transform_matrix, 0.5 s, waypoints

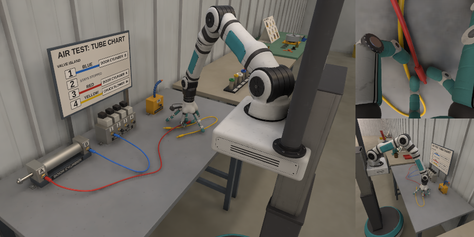R 516 -279 2, 0 0 -100, 4 -100 0, 38, tips 0 -25 131, 110 -36 132, 16 23 133, -17 23 132, -112 -36 129. Base. Camera -104 882 771, 44 -75 -49, -85 -52 3
matrix: 0.999 0.037 0.003 0.516 0.037 -0.999 0.003 -0.279 0.003 -0.003 -1.000 0.002; gripper: 0.038; thumb: 0.000 -0.025 0.131; index: 0.110 -0.036 0.132; middle: 0.016 0.023 0.133; ring: -0.017 0.023 0.132; little: -0.112 -0.036 0.129
base: 0.000 0.000 0.000

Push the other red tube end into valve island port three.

matrix: 0.999 0.035 0.001 0.519 0.035 -0.999 0.000 -0.263 0.001 0.000 -1.000 -0.001; gripper: 0.043; thumb: 0.000 -0.032 0.136; index: 0.113 -0.037 0.128; middle: 0.017 0.023 0.133; little: -0.113 -0.036 0.129
